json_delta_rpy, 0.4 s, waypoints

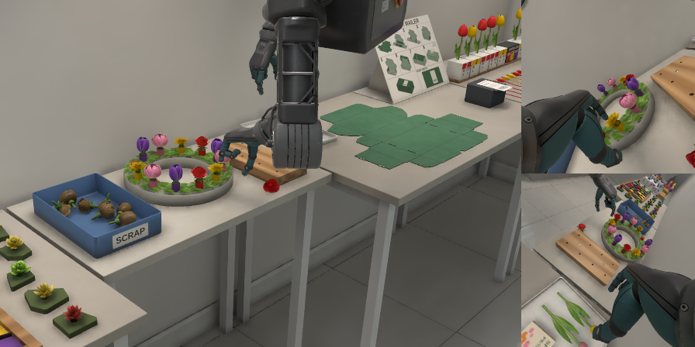R 363 -348 194, -6 -34 -94, 19 92 -35, 47, tips 15 4 124, 15 89 125, 7 43 74, -10 40 66. L 264 68 101, 27 3 -96, -96 9 -27, 40, tips 15 -9 124, 15 -85 125, 7 -43 74, -10 -40 66. Base. Camera -508 1560 866, 38 -82 -43, -90 -44 4

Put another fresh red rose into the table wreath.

{"right": {"position": {"x": 0.1, "y": -0.2, "z": 0.2}, "thumb": {"thumb_x": 0.0, "thumb_y": -0.7, "thumb_z": -0.3}, "index": {"index_x": 0.0, "index_y": 0.7, "index_z": -0.1}, "middle": {"middle_x": 0.0, "middle_y": 0.0, "middle_z": 0.1}, "ring": {"ring_x": 0.0, "ring_y": 0.0, "ring_z": 0.1}}, "left": {"position": {"x": -53.8, "y": -42.8, "z": -10.6}, "rotation": {"roll": -20.3, "pitch": 6.0, "yaw": 13.6}, "thumb": {"thumb_x": -0.1, "thumb_y": -0.1, "thumb_z": 0.0}, "index": {"index_x": 0.0, "index_y": 0.1, "index_z": 0.0}, "middle": {"middle_x": 0.0, "middle_y": 0.0, "middle_z": -0.8}, "ring": {"ring_x": 0.0, "ring_y": 0.0, "ring_z": 0.1}}}
